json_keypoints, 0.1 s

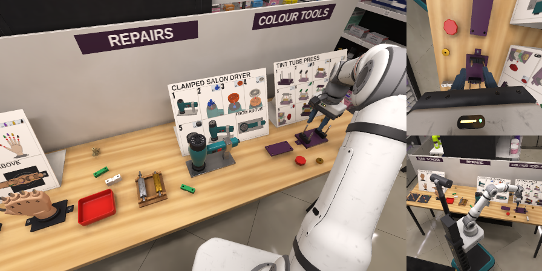R 661 -133 125, 1 -1 -100, 70 71 0, 39. Base. Camera 1 170 669, 65 17 -74, 25 -97 0
{"arm": {"points": [659.9, -132.3, 245.3, 640.3, -153.9, 125.2, 681.6, -112.2, 125.3]}, "base": [0.0, 0.0, 0.000]}

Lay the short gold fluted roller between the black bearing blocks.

{"arm": {"points": [618.2, -85.5, 244.0, 600.2, -108.7, 124.1, 635.8, -62.0, 124.0]}, "base": [0.2, 0.0, 0.000]}
